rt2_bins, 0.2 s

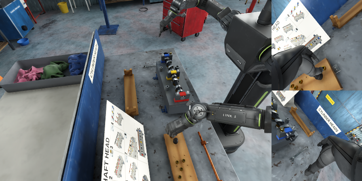R 453 -328 252, 0 0 -100, 96 27 0, 57, tips 13 -9 104, 13 85 105, 5 36 62, -8 34 55, -18 33 50. L 557 329 67, 6 0 -100, -100 -8 -6, 11, tips 13 -23 104, 13 -57 105, 6 -37 62, -8 -34 55, -18 -33 50. Base. Camera 710 674 773, 0 -68 -73, -99 9 -9

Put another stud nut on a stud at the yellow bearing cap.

0 128 128 128 128 128 128 75 128 128 128 128 128 128 128 128 128 128 128 128 128 128 128 128 129 123 128 128 129 220 128 128 128 128 128 128 128 128 128 128 128 128 128 128 128 128 128 128
